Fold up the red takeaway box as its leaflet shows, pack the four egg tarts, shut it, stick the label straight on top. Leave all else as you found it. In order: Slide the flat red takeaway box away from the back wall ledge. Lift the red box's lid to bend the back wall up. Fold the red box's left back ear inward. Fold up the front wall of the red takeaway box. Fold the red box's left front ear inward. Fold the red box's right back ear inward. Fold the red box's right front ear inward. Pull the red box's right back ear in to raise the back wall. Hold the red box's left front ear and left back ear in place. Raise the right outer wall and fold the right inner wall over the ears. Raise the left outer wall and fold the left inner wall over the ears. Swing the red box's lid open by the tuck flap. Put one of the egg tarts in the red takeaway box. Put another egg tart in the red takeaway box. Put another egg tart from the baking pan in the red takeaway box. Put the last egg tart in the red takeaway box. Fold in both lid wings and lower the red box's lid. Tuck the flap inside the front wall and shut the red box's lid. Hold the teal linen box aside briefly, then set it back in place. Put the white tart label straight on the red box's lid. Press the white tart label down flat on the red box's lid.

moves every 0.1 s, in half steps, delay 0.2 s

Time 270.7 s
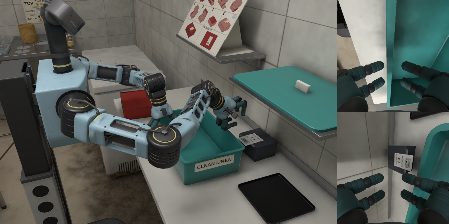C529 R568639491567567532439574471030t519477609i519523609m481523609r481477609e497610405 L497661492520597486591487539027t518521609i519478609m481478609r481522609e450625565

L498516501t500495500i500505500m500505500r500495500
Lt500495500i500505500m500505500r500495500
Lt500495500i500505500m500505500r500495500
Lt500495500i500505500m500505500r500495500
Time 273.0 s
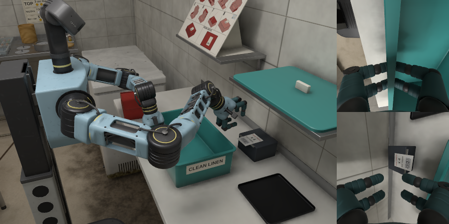C529 R568639491567567532439574471030t519477609i519523609m481523609r481477609e497610405 L486665488521597486591487539000t518507608i519493608m481493608r481507608e448628565

L449498483
L464498489
L475498492
L484498496
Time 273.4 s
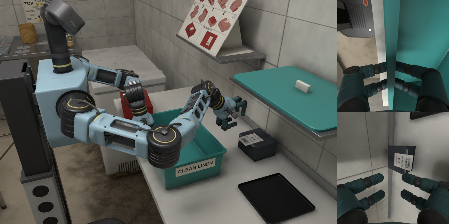C529 R568639491567567532439574471030t519477609i519523609m481523609r481477609e497610405 L477665485521597486591486539000t518507608i519493608m481493608r481507609e448630565

hold
hold
hold
hold
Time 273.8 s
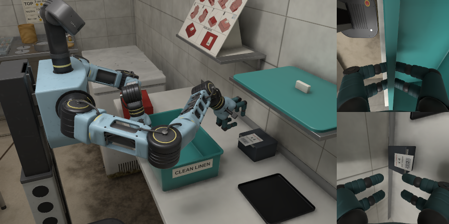C529 R568639491567567532439574471030t519477609i519523609m481523609r481477609e497610405 L476665484520597486591487539000t518507608i519493608m481493608r481507608e448630564

hold
R500518498
R503538497500502500500
R508564494
R508580494500504500500
R508578494
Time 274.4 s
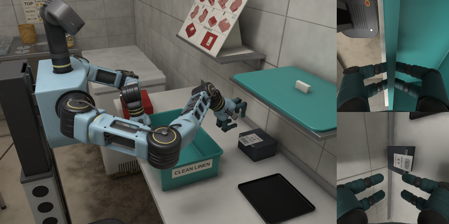C529 R569643490567567531439574472030t519477609i519523609m481523609r481477609e497612405 L476665484520597486591487539000t518507608i519493608m481493608r481507608e448630564

R505564495
R503542497500502498500
R500526498
hold
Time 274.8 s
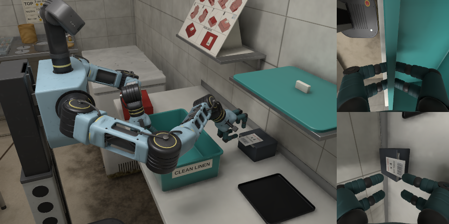C529 R570654489568567530439574473030t519477609i519523609m481523609r481477609e496616405 L476665484520597486591487539000t518507608i519493608m481493608r481507608e448630564

hold
hold
hold
hold
